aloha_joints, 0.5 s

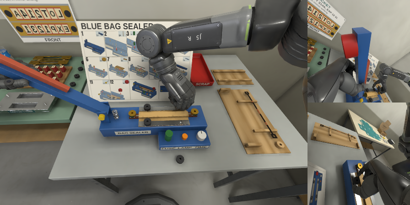R joints 126 13 -118 87 -54 107 14, 451 -116 87, 0 0 -100, -66 -75 -1, 18, tips 16 24 124, 15 70 125, 6 43 74, -10 40 66, -21 39 60. L joints 97 97 -83 117 164 -36 11, 432 270 242, -3 -99 -17, -100 3 0, 16, tips 16 -24 124, 15 -66 126, 6 -45 62, -10 -43 55, -22 -41 51. Torso joints 171. Base. Head -4 40. Camera 168 -3 445, 63 -6 -77, -7 -100 2
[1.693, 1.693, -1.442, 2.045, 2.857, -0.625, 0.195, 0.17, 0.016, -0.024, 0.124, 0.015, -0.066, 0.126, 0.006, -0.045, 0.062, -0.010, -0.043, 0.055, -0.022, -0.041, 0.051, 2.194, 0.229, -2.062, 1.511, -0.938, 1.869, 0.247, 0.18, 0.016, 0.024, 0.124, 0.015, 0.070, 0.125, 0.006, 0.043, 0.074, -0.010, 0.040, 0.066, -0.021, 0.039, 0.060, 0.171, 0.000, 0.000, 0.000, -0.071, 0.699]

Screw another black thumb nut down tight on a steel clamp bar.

[1.693, 1.691, -1.440, 2.045, 2.855, -0.624, 0.199, 0.01, 0.019, -0.039, 0.121, 0.017, -0.051, 0.122, 0.006, -0.045, 0.062, -0.010, -0.043, 0.055, -0.021, -0.041, 0.051, 2.266, 0.341, -1.983, 1.984, -1.537, 1.735, -0.556, 0.18, 0.016, 0.024, 0.124, 0.015, 0.070, 0.125, 0.006, 0.043, 0.074, -0.010, 0.040, 0.066, -0.021, 0.040, 0.059, 0.171, 0.000, 0.000, 0.000, -0.070, 0.699]
